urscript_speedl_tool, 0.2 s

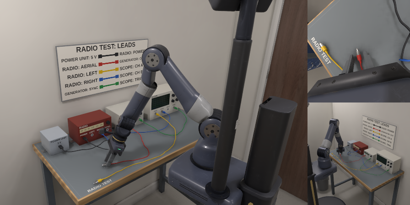R -194 721 1006, -40 90 -15, -34 0 94, 31. Base. Camera 744, 1 37 93, 100 -4 0

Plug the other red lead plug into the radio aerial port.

speedl(in_tool([-0.014, 0.002, 0.028, 0.00, 0.00, 0.00]), a=5)
rq_move(184)
set_base([0.000, 0.000, 0.00])
